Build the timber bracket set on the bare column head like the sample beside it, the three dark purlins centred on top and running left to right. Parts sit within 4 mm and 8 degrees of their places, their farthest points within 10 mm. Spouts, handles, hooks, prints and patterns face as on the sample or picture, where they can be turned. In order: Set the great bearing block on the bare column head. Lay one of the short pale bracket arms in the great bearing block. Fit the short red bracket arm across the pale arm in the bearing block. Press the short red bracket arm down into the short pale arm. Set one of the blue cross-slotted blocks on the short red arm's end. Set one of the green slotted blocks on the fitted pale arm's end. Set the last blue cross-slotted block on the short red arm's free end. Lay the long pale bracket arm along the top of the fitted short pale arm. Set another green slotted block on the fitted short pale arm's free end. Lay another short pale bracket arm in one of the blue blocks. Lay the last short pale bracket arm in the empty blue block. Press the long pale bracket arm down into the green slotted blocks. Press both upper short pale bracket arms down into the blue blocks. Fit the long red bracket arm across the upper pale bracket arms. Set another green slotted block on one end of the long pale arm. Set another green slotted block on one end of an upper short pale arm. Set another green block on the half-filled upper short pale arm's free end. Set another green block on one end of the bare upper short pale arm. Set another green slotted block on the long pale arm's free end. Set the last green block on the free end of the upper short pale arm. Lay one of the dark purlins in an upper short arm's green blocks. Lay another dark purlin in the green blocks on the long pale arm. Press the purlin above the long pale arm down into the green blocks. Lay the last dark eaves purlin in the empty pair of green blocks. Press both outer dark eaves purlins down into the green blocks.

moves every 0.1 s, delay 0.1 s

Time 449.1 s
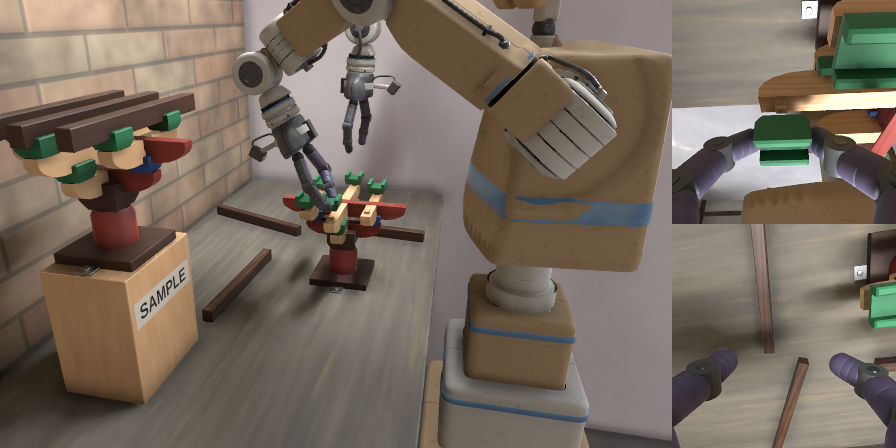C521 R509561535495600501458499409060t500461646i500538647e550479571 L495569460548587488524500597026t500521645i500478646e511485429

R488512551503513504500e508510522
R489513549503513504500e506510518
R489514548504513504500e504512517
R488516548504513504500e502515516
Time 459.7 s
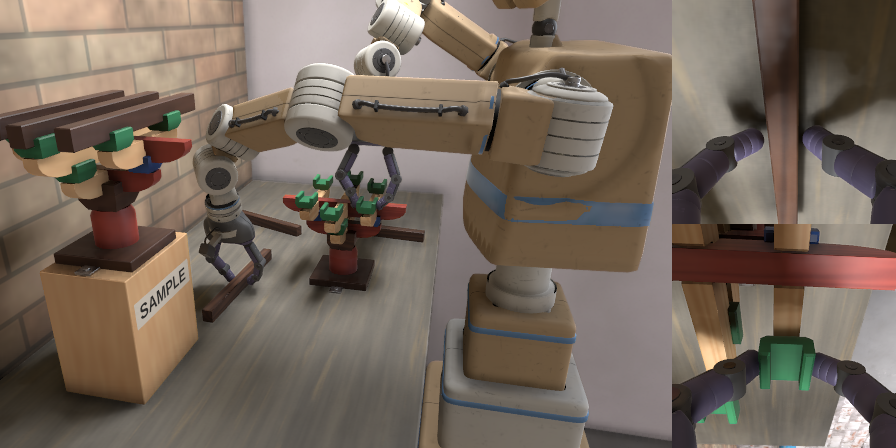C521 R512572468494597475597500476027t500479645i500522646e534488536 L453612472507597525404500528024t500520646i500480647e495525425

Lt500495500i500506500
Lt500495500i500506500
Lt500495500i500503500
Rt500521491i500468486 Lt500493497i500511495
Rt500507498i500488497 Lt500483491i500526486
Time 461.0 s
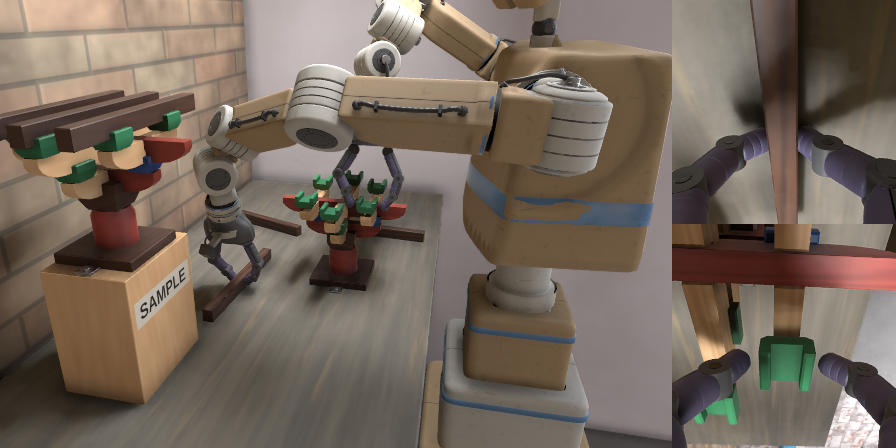C521 R512572468494597475597500476045t500469646i500531646e534488536 L453612472507597525404500528012t500514645i500486646e495525425

R501487501 L503488500
R501480505499499500500 L503481500
R502476512500498500500 L503473500
R504473526500494499500 L505466500
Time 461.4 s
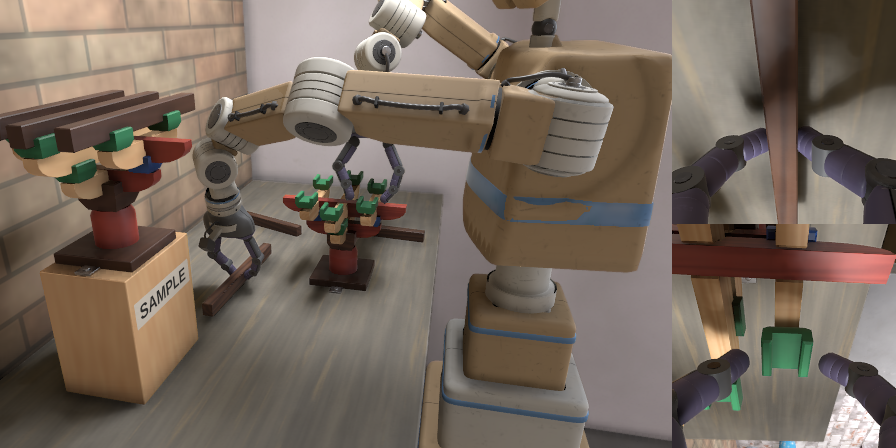C521 R512568469494597475597500476045t500469646i500531646e536485537 L453608472507597525404500528012t500514645i500486646e495522424

R505472538500490500500 L506461501
R505475544500486500500 L508459501
R505481544500484500500 L511459501
R504487541500482499500 L513461501500499499500
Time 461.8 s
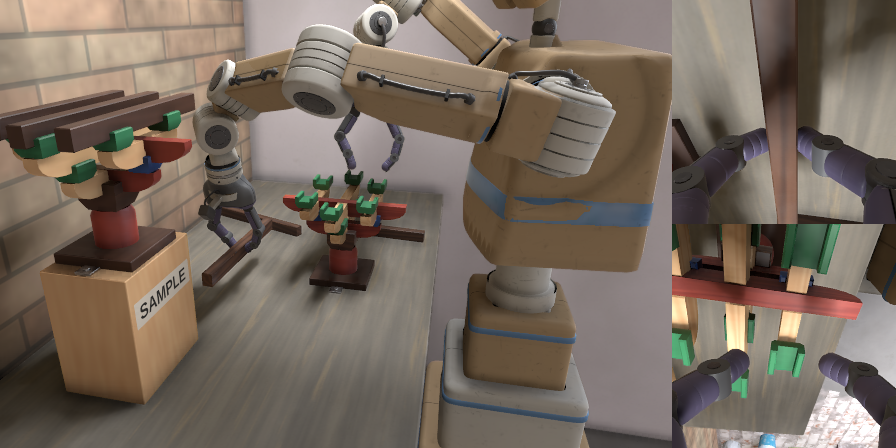C521 R513557483497596474599500489045t500469646i500531646e541480551 L455593472507597525404500528012t500514645i500486646e496511421

R504492538501481499500e513495524 L514462501
R504497535501481500500e512495519 L517463501
R504500534501481500500 L520462501
R503502531500482500500 L522466502
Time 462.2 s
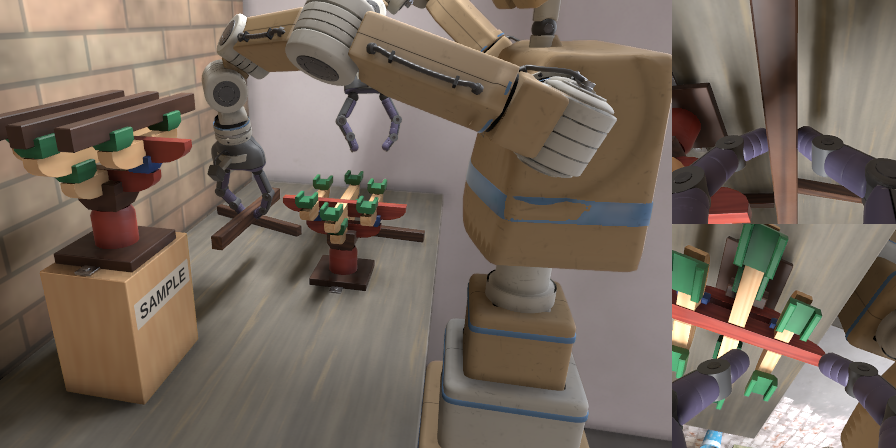C521 R515554500505596474599500516045t500469646i500531646e547478563 L460577473507597525404500527012t500514645i500486646e498501418

R503505530500481500500 L524467503500499500500
R503508529501481500500 L526470503
R503511528501481500500 L529471503
R503514525500482501500 L532475503
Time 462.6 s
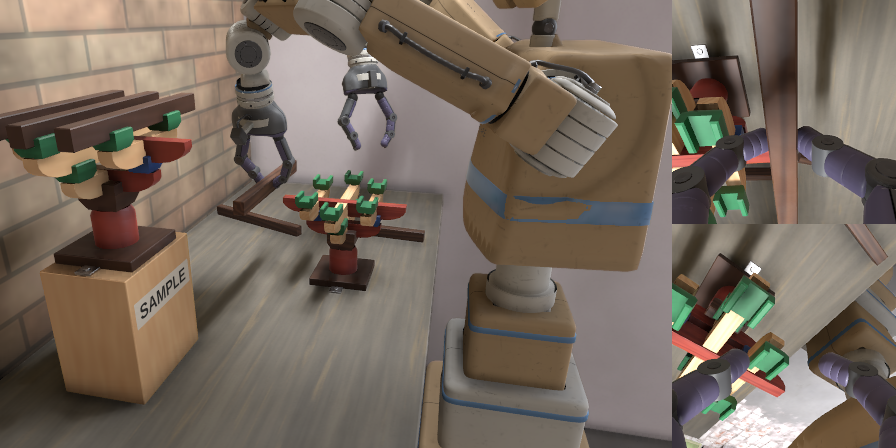C521 R516556513512596476590500543045t500469646i500531646e550478569 L470563474506597525403499526012t500514645i500486646e501492413

R503516524500481501500 L534478504e508486494
R503519523501481500500 L536483505500499499500e507488494
R502521522501481500500 L538487505
R502524519500481500500 L538491504
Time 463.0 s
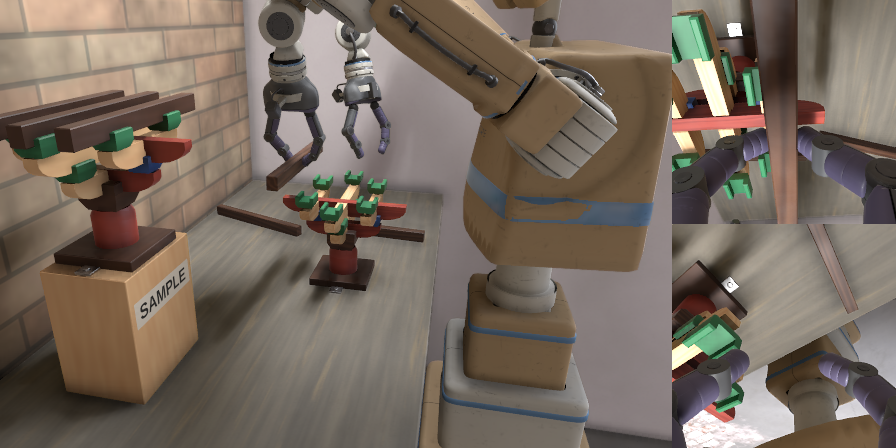C521 R517564524517596480575500566045t500469646i500531646e550479572 L484554476506597525403499525012t500514645i500486646e505486408

R502528518500481501500 L539495504
R502532517501482501500 L540501505
R503535515501482501500e483523503 L539506505
R502540513500482500500e480531504 L538511505500499500500
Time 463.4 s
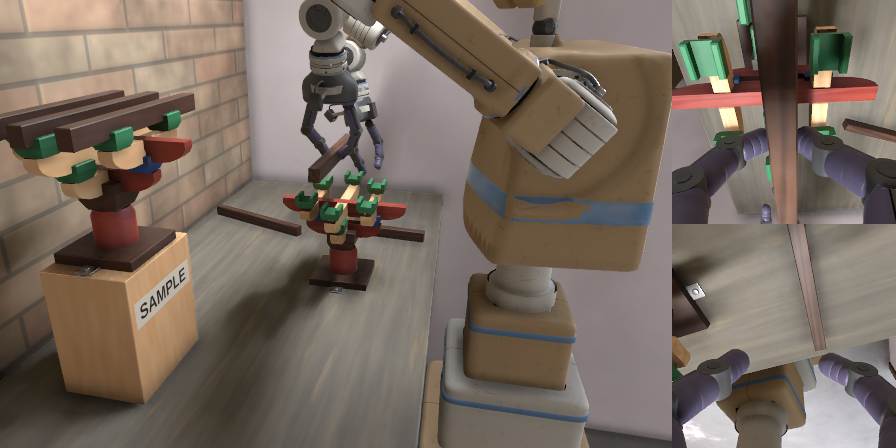C521 R518576532522597486555500584045t500469646i500531646e547483572 L499553478506597525403499525012t500514645i500486646e505484406

R502544511500484500500e480533503 L534514505
R502542507500489501500e482532501 L526515503500500499500
R501537504500493501500e485529501 L519515502
R501527501500496501500e489525500 L511511500
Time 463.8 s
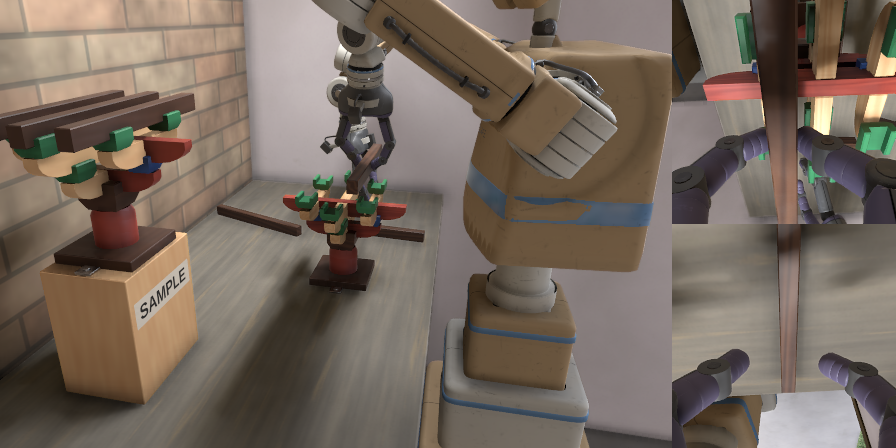C521 R518594537525596491535500594045t500469646i500531646e539496574 L513559480505597525403499524012t500514645i500486646e504487408

R501516500e494519503 L505506499
R501507499e497511502 L502502499
Re498505500
hold
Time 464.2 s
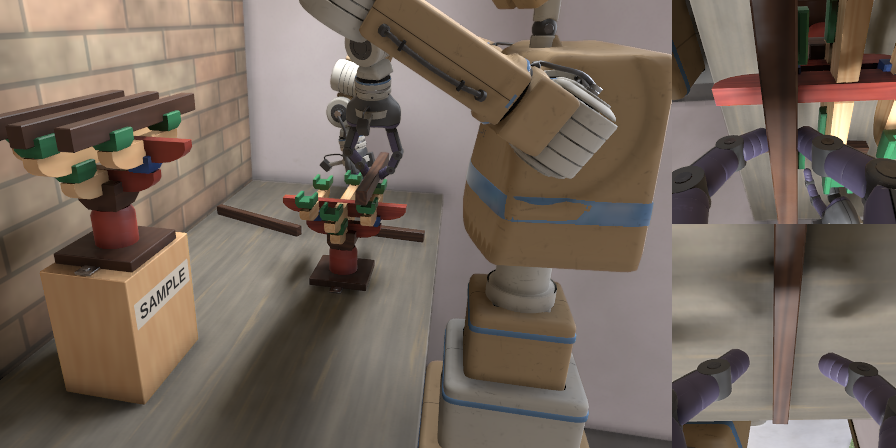C521 R518603538525597492531500595045t500469646i500531646e536504575 L516562481506597525403500524012t500514645i500486646e503489409

hold
hold
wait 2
R501498498
hold
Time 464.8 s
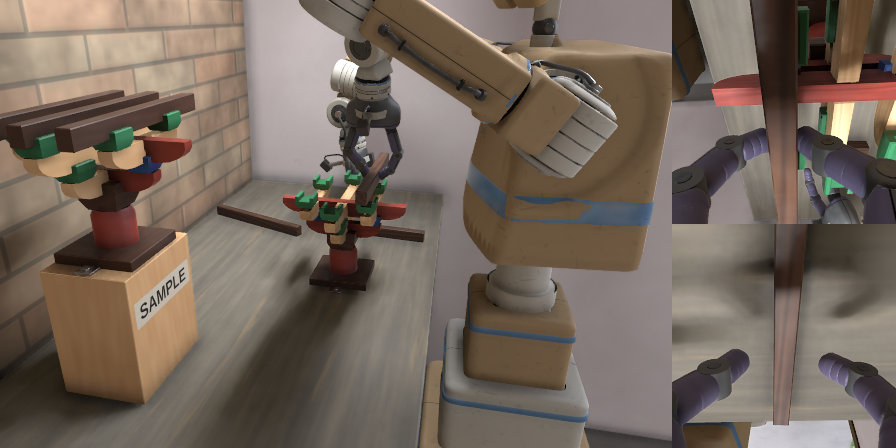C521 R518603537524597492531500595045t500469646i500531646e536505575 L516562481506597525403500524012t500514645i500486646e503489409

hold
hold
R502506500501500500500t500504500i500495500 L500504501
R502513501 L500509502500499499500
R501517501t500504500i500495500 L500511502
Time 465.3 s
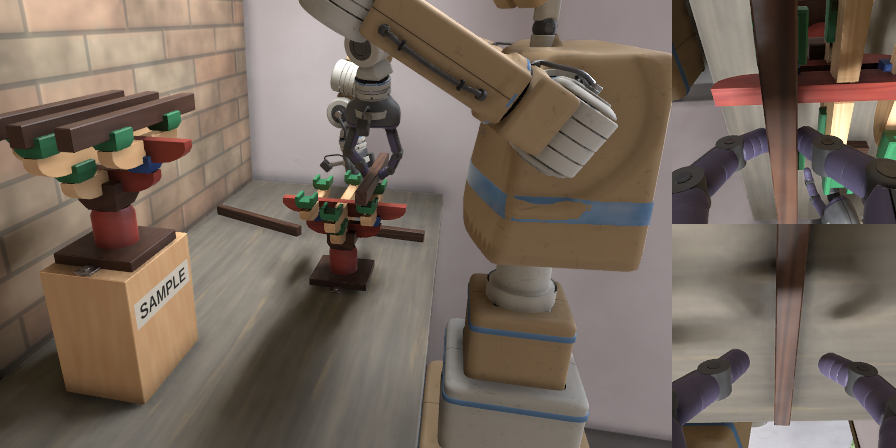C521 R518603537524597492531500595044t500470646i500530646e536505574 L516563481506597525403500524012t500514645i500486646e502489410

R501517501t500504500i500495500 L501510501
R501514500t500504500i500496500 L501508499
R501509499500499500500t500504500i500496500 L501505498
R501504499t500504500i500496500 L501502499
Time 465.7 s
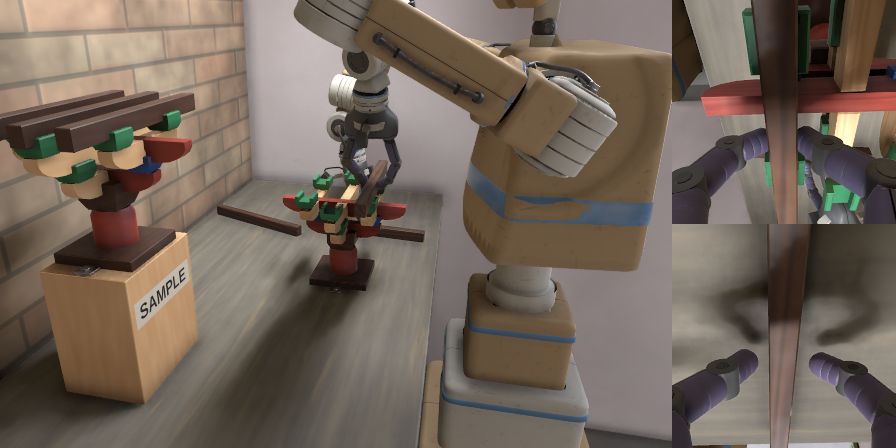C521 R518611538525597492531499595032t500475646i500524646e534510574 L515568482507597525403501523012t500514645i500486646e501492411

Rt500504500i500496500
Rt500504500i500496500
Rt500504500i500496500
Rt500504500i500496500
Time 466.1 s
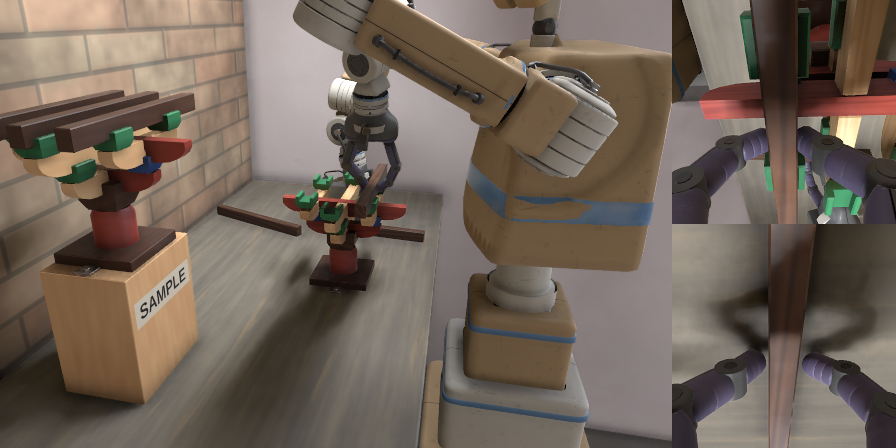C521 R519612538525597493531499595022t500480646i500519646e533511574 L515569482507597525403501523012t500514645i500485646e501493411

Rt500504500i500496500
Rt500504500i500496500
Rt500505498i500491497 L501500499t500480490i500531483
Rt500515493i500476488 Lt500493497i500511496
Rt500524487i500464478 Lt500501500i500499500
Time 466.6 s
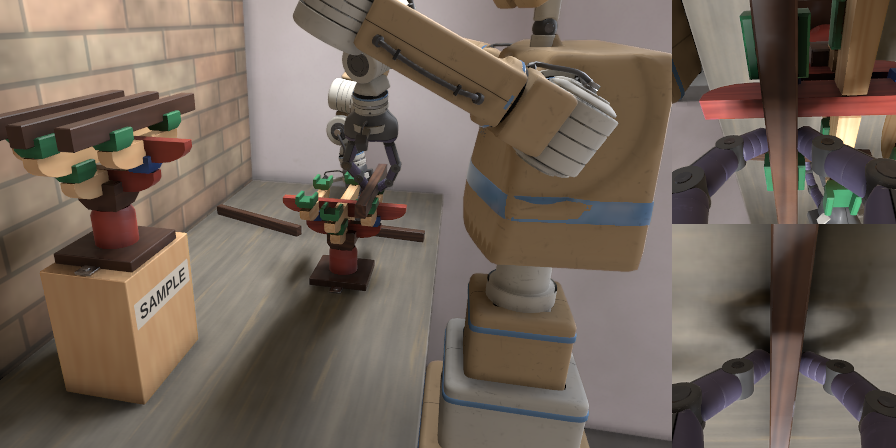C521 R519612538525597492531500595015t500484646i500516647e533511574 L515569481507597525403501523012t500514645i500485646e501493411

Rt500526485i500462476 Lt500503500i500497500
Rt500526486 Lt500505500i500496500
Lt500508500i500493500
hold
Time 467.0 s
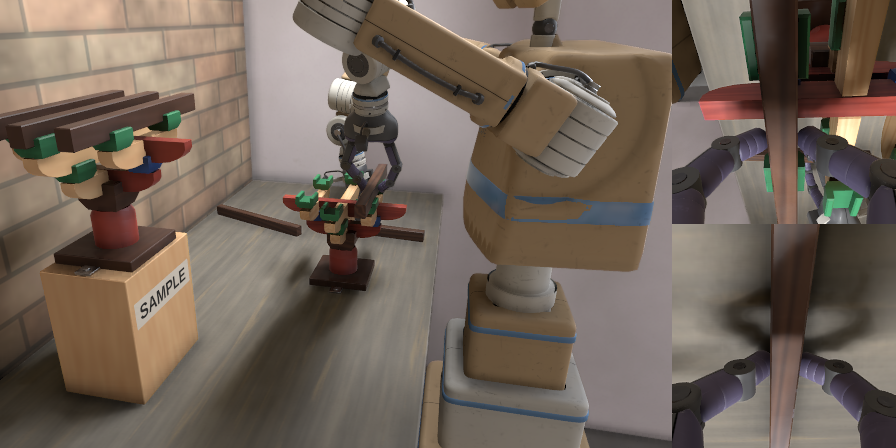C521 R518612538525597492531500595012t500486645i500514646e533511574 L515569481507597525403501523019t500517645i500482646e501493411

Lt500504501i500496500
R501497500 Li500499500
R501492500
R501485499 L501498499
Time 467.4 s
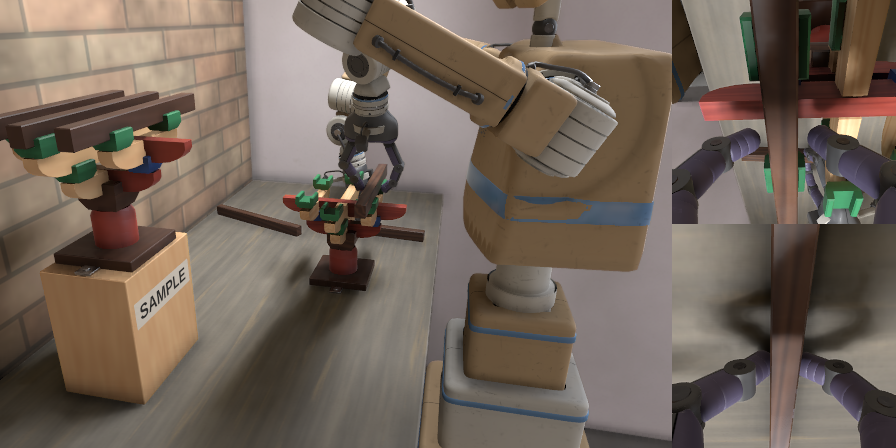C521 R519612538525597492531500595012t500486645i500514646e533511574 L515569481507597525403501523031t500524646i500477647e501493411

R501474498 L501494499
R501463498 L501489499
R500453496 L501483499
R499447493 L499478499499498500500
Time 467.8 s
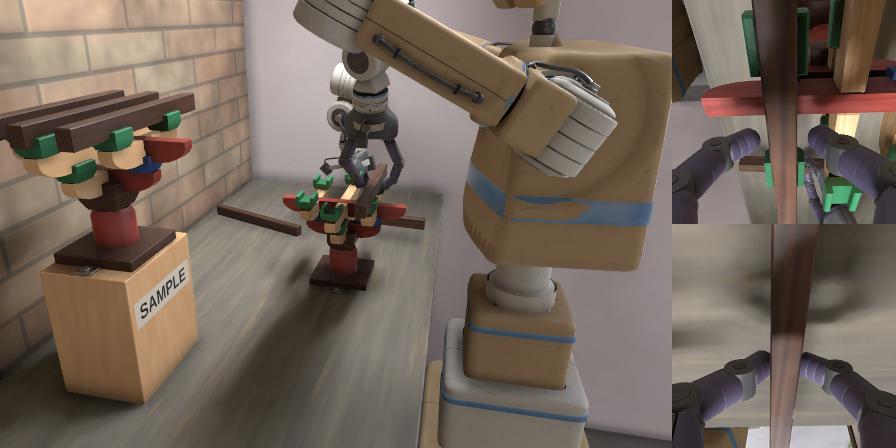C521 R518602537525597492530500595012t500486645i500514646e536505575 L515567481507597525403501523031t500524646i500477647e501492411

R498444489 L494475498499495501500
R497445486 L488475497499493501500
R496446483500501499500e509469479 L483478496499490500500e509487497
R495447480500503499500 L480482495498488500500e511485498
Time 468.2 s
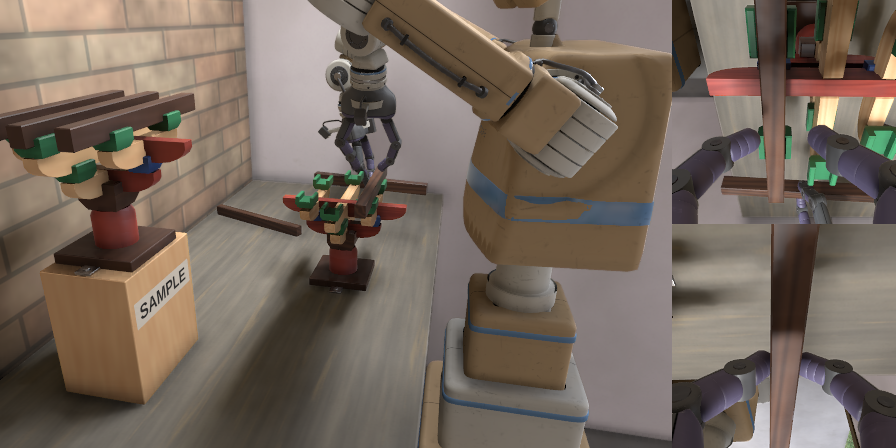C521 R517580534524597492531500595012t500486645i500514646e541491572 L513557481505597524401500517031t500524646i500477647e504486410

R495451478500508500500 L480487494498487500500e511486500
R495455477500513500500e509477476 L481490495498487501500
R495464479500516499500e507482480 L482492496498487501500
R495470480500518499500e504489485 L482493496497487500500e506493506
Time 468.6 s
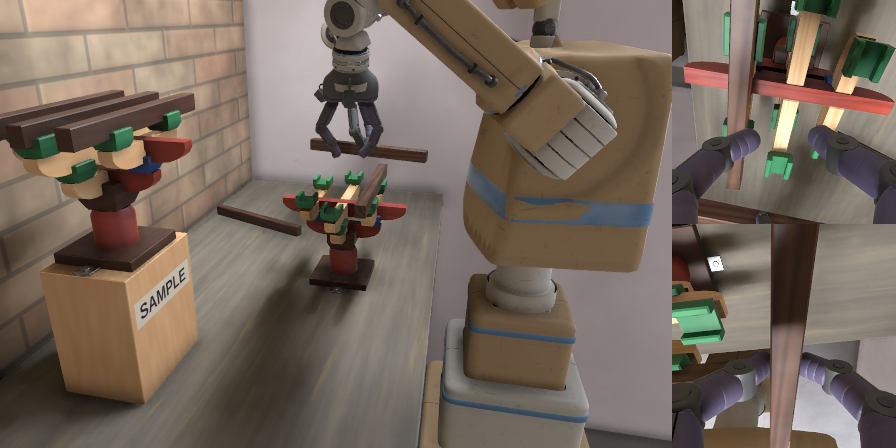C521 R515559525524597490541500591012t500486645i500514646e545480563 L504552479501597522400501499031t500524646i500477647e508481409

R496475482500520500500e504491489 L482494496497487500500e508491506
R496479483500520500500e505493492 L483495496498487500500e506495506
R497481482500520500500 L482495496498487501500
R496483482500519500500 L482496496498488500500
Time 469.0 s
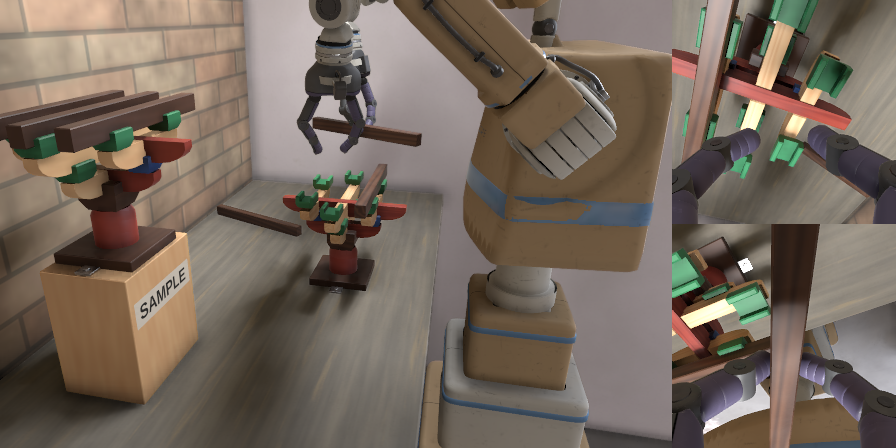C521 R512548517520597484565499576012t500486645i500514646e548475558 L495549477497598518402501480031t500524646i500477647e511478411

R496485482500519500500 L481496496498488500500e504498510
R496487481500519500500e500498494 L479496495498487500500e506496511
R496489480500519500500e500498494 L477496495498487500500e504498512
R496491479500519501500 L475496494498488500500e501502514
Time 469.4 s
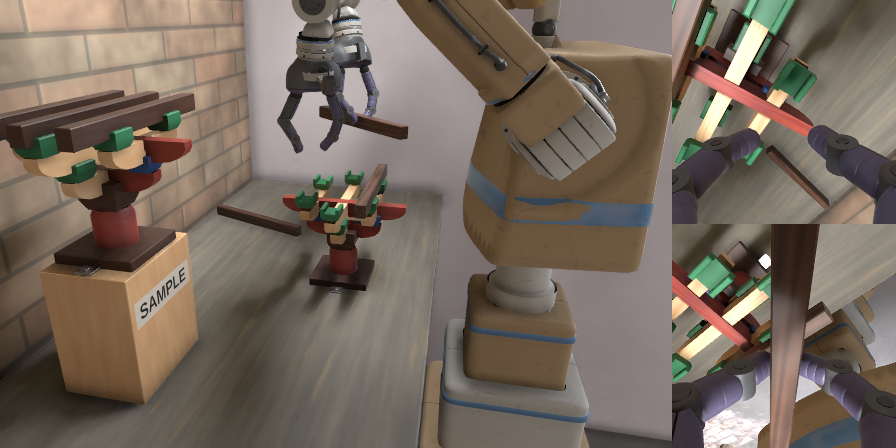C521 R510542509515597479583499555012t500486645i500514646e548474556 L487548476495599514407501462031t500524646i500477647e513477414

R495494479500519501500 L475497494499490500500e500504515
R495497478499520500500 L477497495499493500500
R495500477499520500500 L483498496
R496504478500519500500 L490498497500499501500
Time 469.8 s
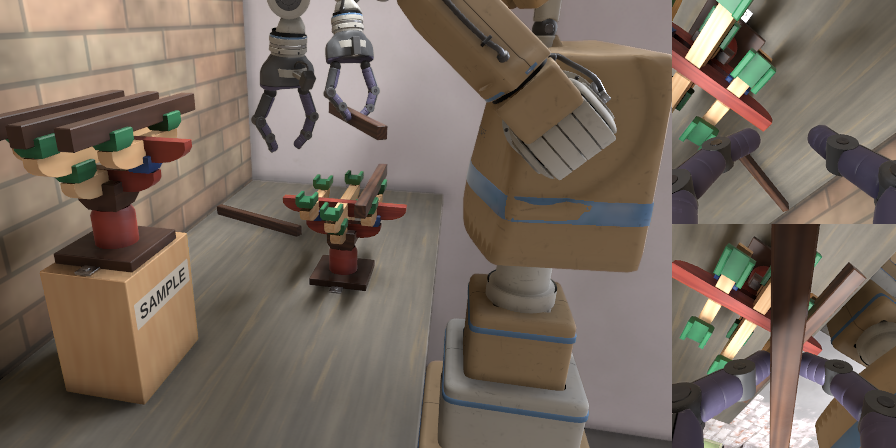C521 R507540500508597475596500529012t500486645i500514646e546475553 L475547473494599512414501449031t500524646i500477647e514477420

R496509478500519500500 L495499498
R496515478500519500500 L499499499
R496522481500519501500
R497528483500519501500
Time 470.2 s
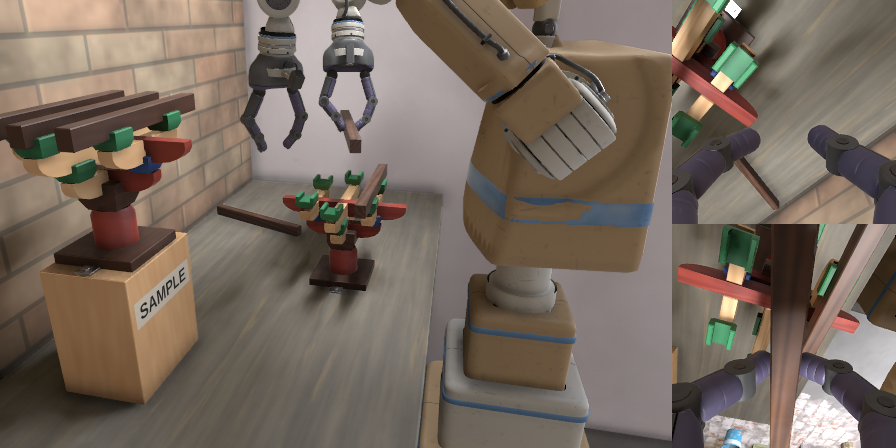C521 R504544491501597474600499502012t500486645i500514646e542479550 L472547473493599512415500448031t500524646i500477647e513478421

R498531488499516500500
R499531492499512500500
R501526496500507500500
R502517498
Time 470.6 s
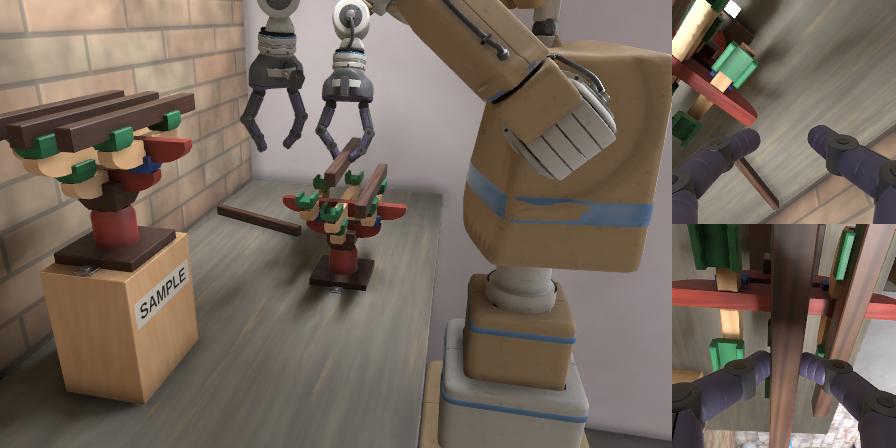C521 R502557485495597475598499478012t500486645i500514646e535487549 L472547473493599512414500448031t500524646i500477647e513478421

R502508500
R501501500500500501500
hold
hold
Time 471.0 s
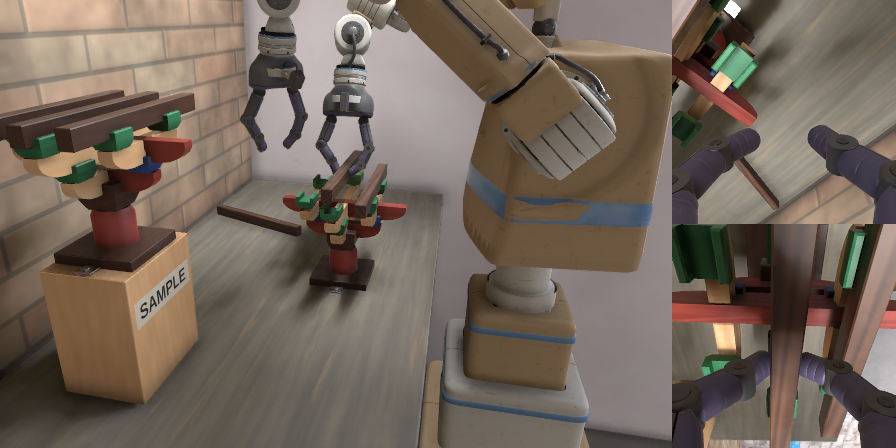C521 R502562485494597475597500476012t500486645i500514646e534490549 L472547473493599512414500448031t500524646i500477647e513478421

hold
hold
R501499501 L502499500
L502499501
R502499501
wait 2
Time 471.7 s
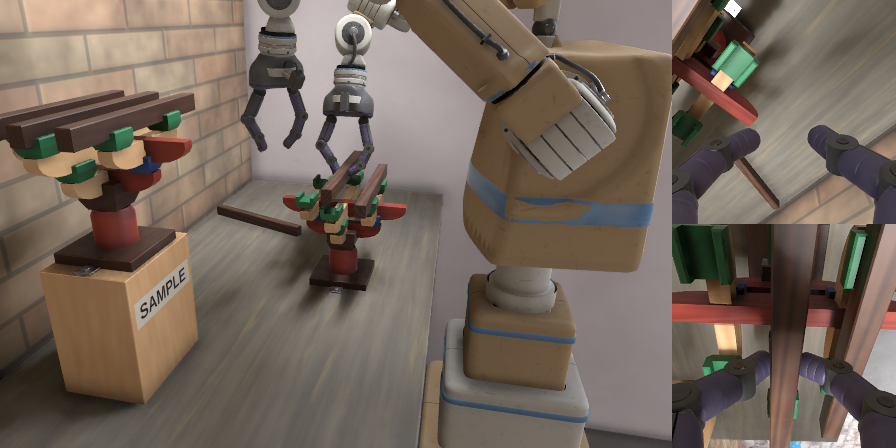C521 R502562485494597475597500476012t500486645i500514646e534490550 L472547473493599512414500448031t500524646i500477647e513478421

hold
R500503500499499499500
R500509500499498497500
R500511501500498498500
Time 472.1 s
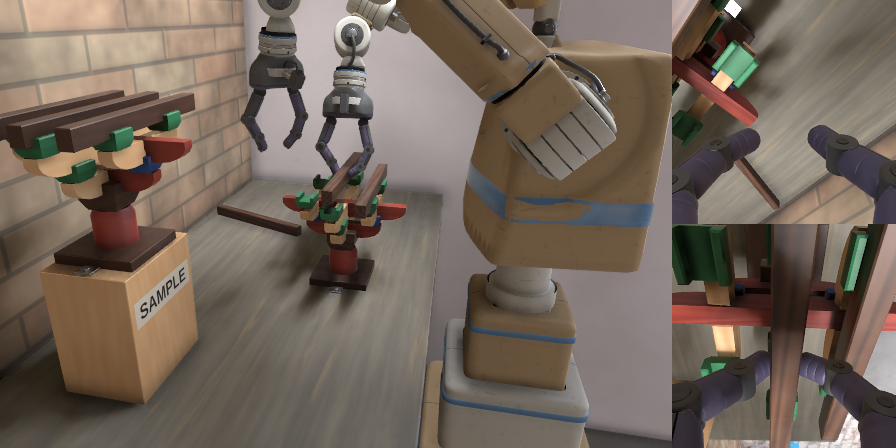C521 R502564485495596474597499477012t500486645i500514646e533491550 L472547473493599512414500448031t500524646i500477647e513478421

R501510500
R502507500
R502505500
hold
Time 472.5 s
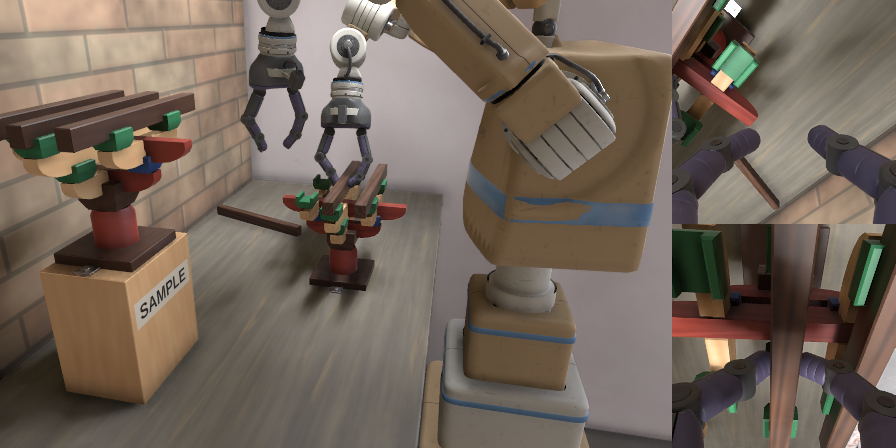C521 R502568485497597474598498478012t500486645i500514646e532494550 L472547473493599512414500448031t500524646i500477647e513478421

R501500500
hold
hold
Rt500519491i500470484 Lt500494500i500505500
Rt500507497i500489496
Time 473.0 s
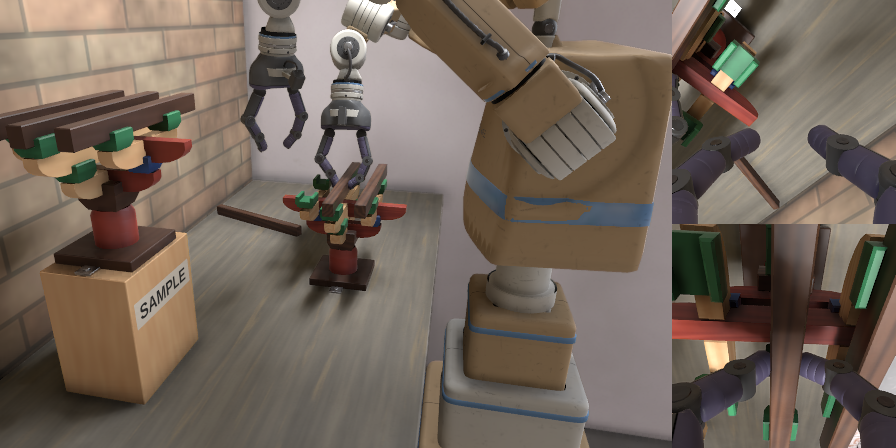C521 R502569485497597474598498478012t500486645i500514646e531494550 L472547473493599512414500448031t500524646i500477647e513478421

Rt500499500i500501500 Lt500494500i500505500
Rt500497500i500503500 Lt500494500i500505500
Rt500496500i500504500 Lt500494500i500505500
Lt500494500i500505500
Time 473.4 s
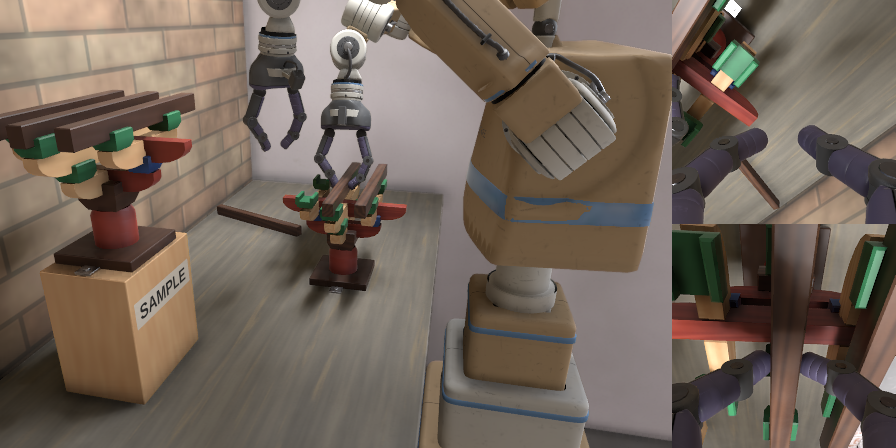C521 R502569485497597474598498478017t500484645i500517646e532494550 L472547473493599512414500448018t500516646i500482647e513478421

Li500505500
Rt500498500i500502500 Lt500499500i500502500
Rt500498501 Lt500494498i500508497
Rt500498501 Lt500499500i500503500
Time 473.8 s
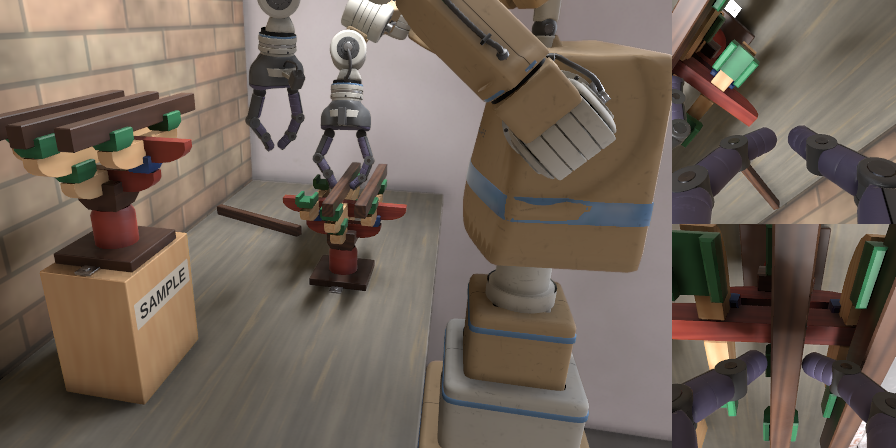C521 R502569485497597474598498478023t500480645i500520646e531494550 L472547473493599512414500448006t500511646i500488647e513478421

R502498500t500498501i500501501 Lt500496498i500506498
R502493500 Lt500503500i500499501
R501486500 Lt500503501
R499480502
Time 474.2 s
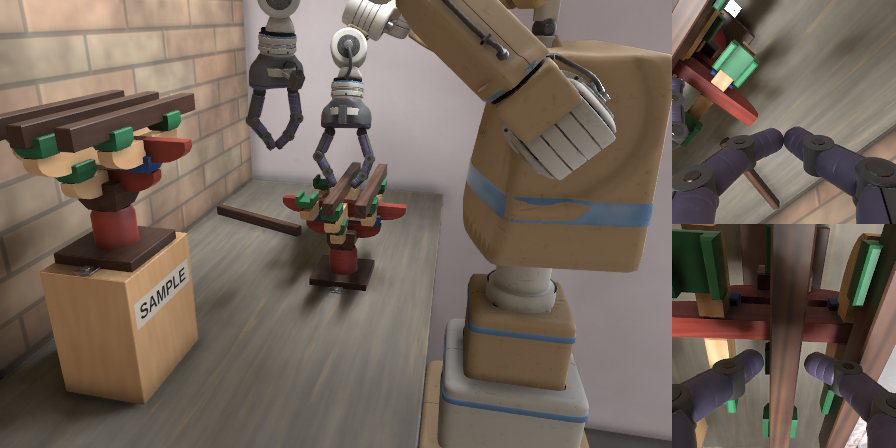C521 R502567485497597474598498478027t500478646i500521647e532494550 L472547473493599512414500448001t500509645i500492646e513478421

R496477507499502500500
R487480519499506500500
R479485530499510500500
R476493534498514501500
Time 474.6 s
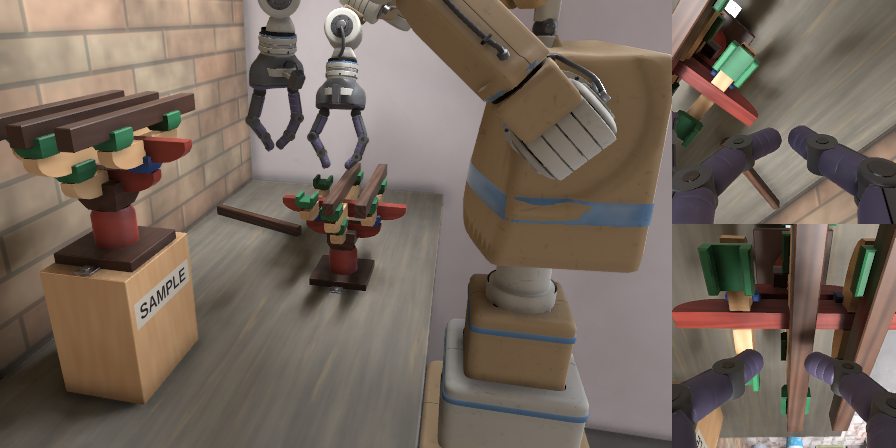C521 R498559490495596474596498473027t500478646i500521647e534490552 L472547473493599512414500448004t500511646i500491646e513478421

R477499532498517501500e504503520
R480503530498519502500
R482503525499519502500 L502499499
R484504523499519502500
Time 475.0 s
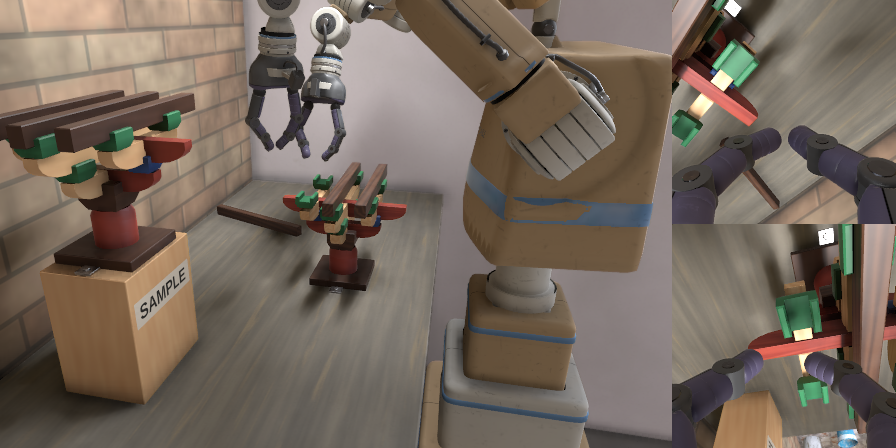C521 R488559504487595473586498450027t500478646i500521647e536491561 L472547473493599512414500448004t500511646i500491646e513478421

R485505522499519502500 L502499499
R486506521498519502500 L505500500500499499500
R487506519498519502500 L509501502
R487506518499519502500 L514503504499497500500
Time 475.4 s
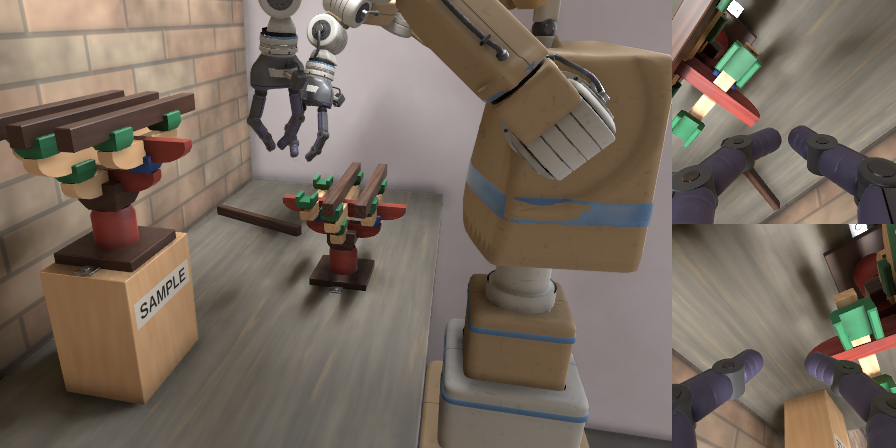C521 R481562513477594475569498428027t500478646i500521647e537494567 L473547473494599511415501448004t500511646i500491646e513478421

R487506518499518503500 L517503505499494500500
R488507518499519503500 L519504506499491499500e503497504
R488507517499519503500 L518504506499489499500
R488507516500519503500 L517503505498488499500
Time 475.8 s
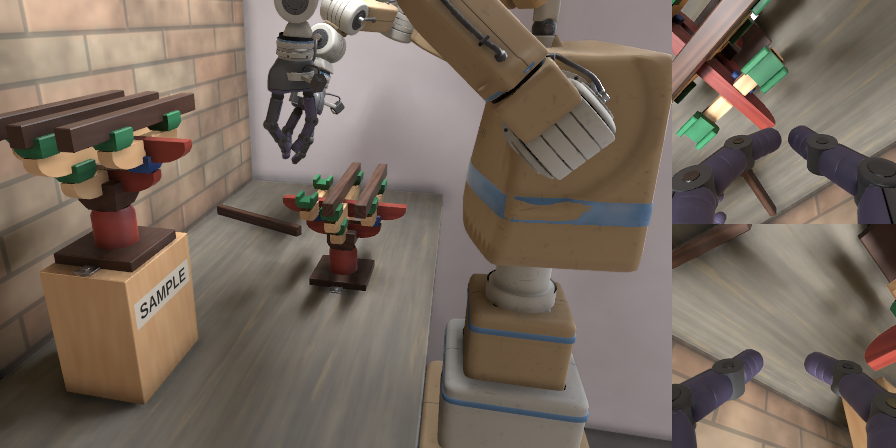C521 R475565521468593481547498412027t500478646i500521647e537497571 L480549476493599509420500439004t500511646i500491646e514477421

R488508516500519502500 L515503505499488498500
R488508516500519502500 L514504504499488498500e504500508
R488508516500519503500 L513504503499489498500e505499508
R489510516500519503500 L513503503498488499500
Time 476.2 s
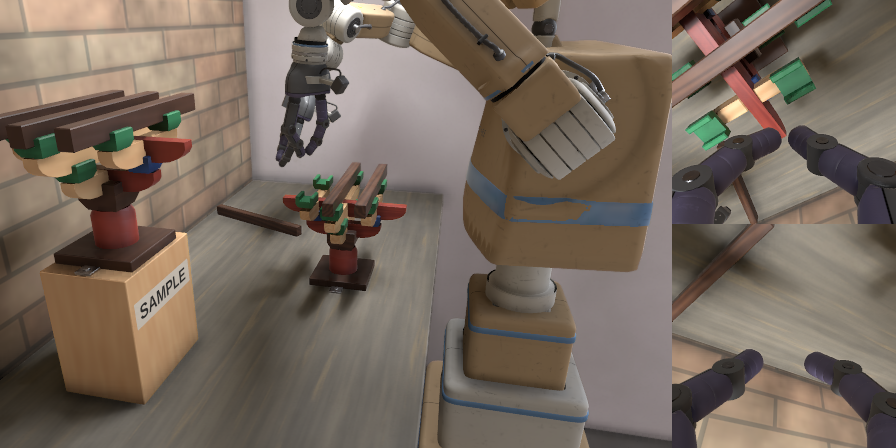C521 R469569529461592491521499402027t500478646i500521647e536500571 L486551478494600506432500426004t500511646i500491646e515477423

R488510516500519503500 L513502504499488499500
R488511516501519503500 L512503504499489498500e503500507
R488512516501519503500 L512503503499489498500e503499507
R487513516501518503500 L512503503499489498500
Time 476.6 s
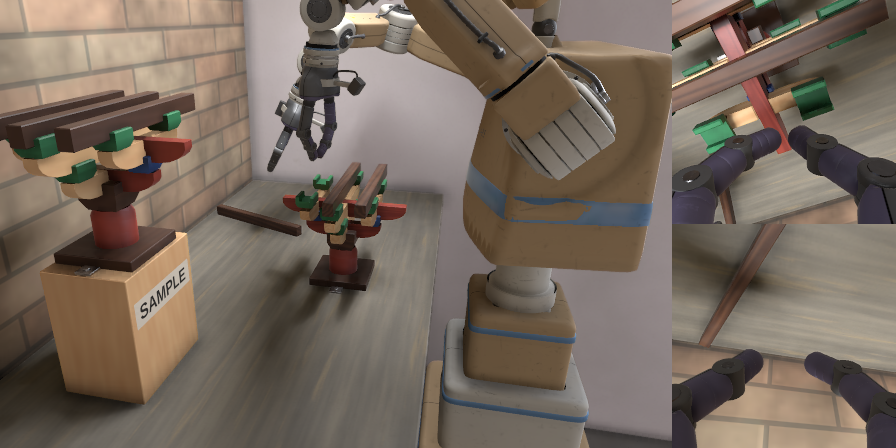C521 R463574536457590502493499400027t500478646i500521647e534503569 L490553480495600503446500416004t500511646i500491646e517477426

R487516517501519503500 L513504503499488498500
R487519517501519503500 L513505503499488498500
R486522518501519503500 L515505504500488498500e500503506
R486527517502518503500 L516507504500489498500e501502505
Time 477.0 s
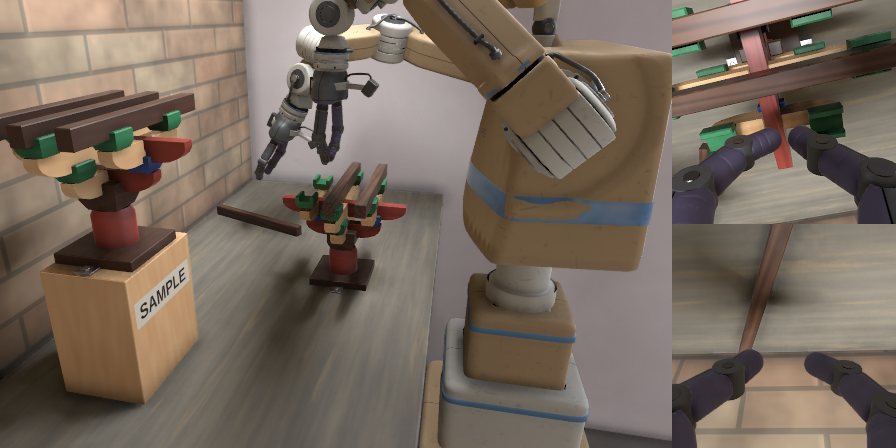C521 R457582545456588515466499406027t500478646i500521647e530508565 L496555482498600501461500408004t500511646i500491646e517478429

R487532516502516502500 L516509505500490498500e500504506
R490535512501513502500 L514511504500492499500e496507506
R494532508501509502500 L511510503500495499500
R498525504 L507508501500497499500
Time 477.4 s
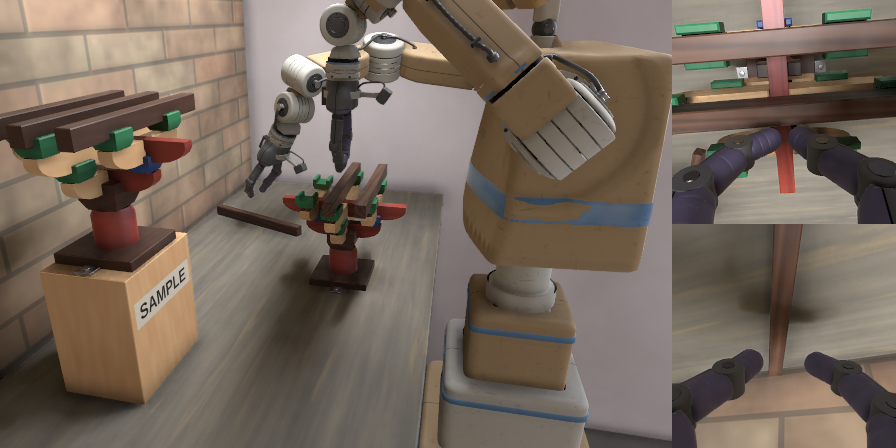C521 R452596551459587526446500416027t500478646i500521647e526518558 L501560484499600500474500403004t500511646i500491646e517479430

R500517501 L504505500
R501507499 L502502499
R502501499500500500500
hold
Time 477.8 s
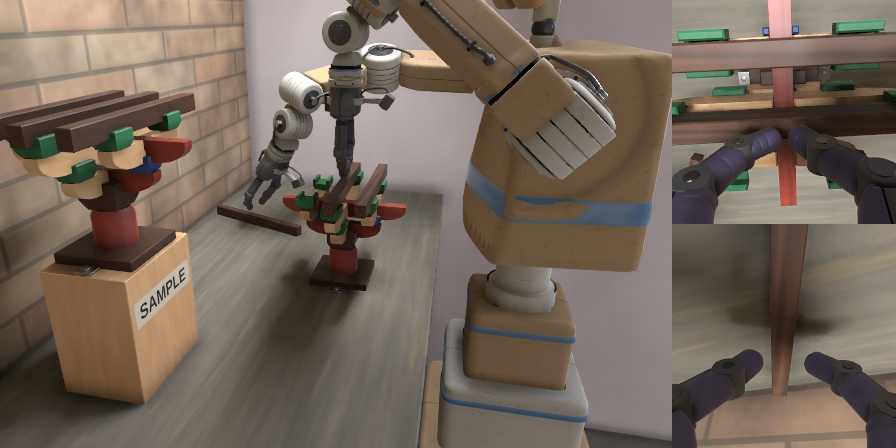C521 R451603552459587528444500417027t500478646i500521647e525524556 L503562485500600500476500403004t500511646i500491646e515481431

R501498499
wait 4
R502498499
L500498499
hold
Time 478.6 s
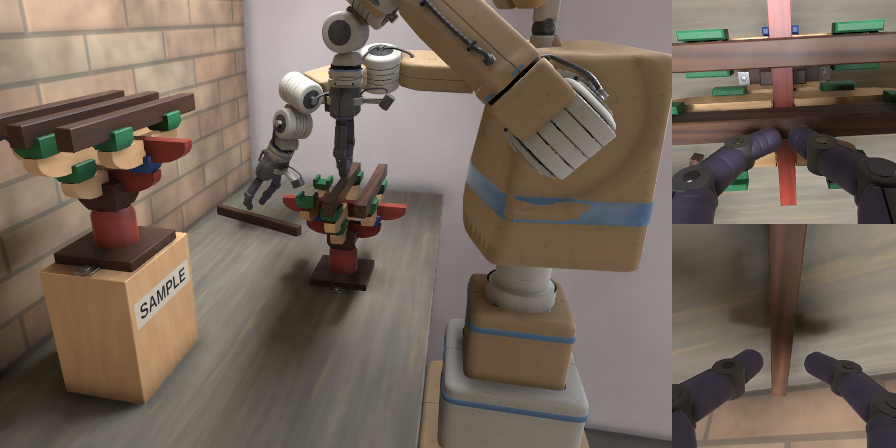C521 R451603552459587528444500417027t500478646i500521647e525524556 L503562485500600500476500403004t500511646i500491646e515481431

hold
hold
R502506500t500498500i500502500 L502500501
R502514500 L502501503500499501500
R501516500 L502503504
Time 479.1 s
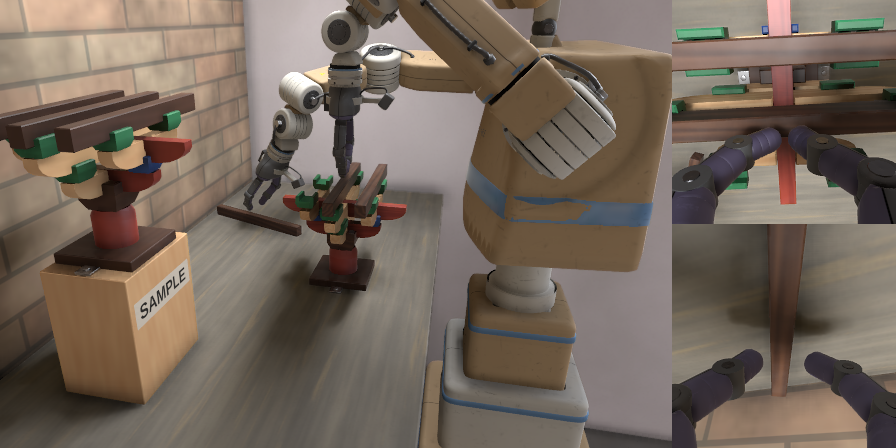C521 R451604552459587528444500417027t500478646i500522647e525524556 L502562485500600500476500403004t500511646i500491646e515481431

R502515500 L502504504500499500500
R502511500500500501500 L501507501
R502508500 L501509499
L501510498
